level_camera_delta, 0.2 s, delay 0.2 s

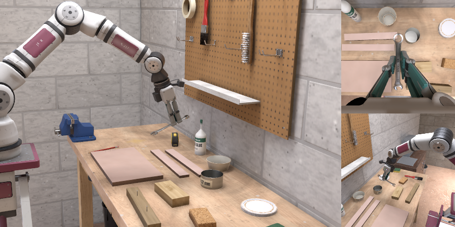R 22 427 1646, 32 94 15, 39 1 -92, 12. Camera 697, 0 24 97, 100 -1 0

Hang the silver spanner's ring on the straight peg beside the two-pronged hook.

R526405518508500479488
